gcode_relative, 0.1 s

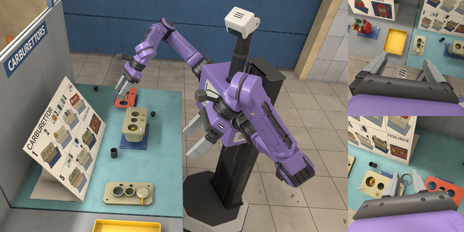R 524 -157 188, 56 8 -82, 15 -99 0, 34. L 447 396 372, 58 -8 -81, -30 -94 -12, 94. Base. Camera 737 890 929, -33 -70 -64, -93 36 8

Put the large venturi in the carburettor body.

T1 G91 G1 X-8.9 Y15.2 Z-4.7 A-0.1 B-0.1 C3.1 S24.4
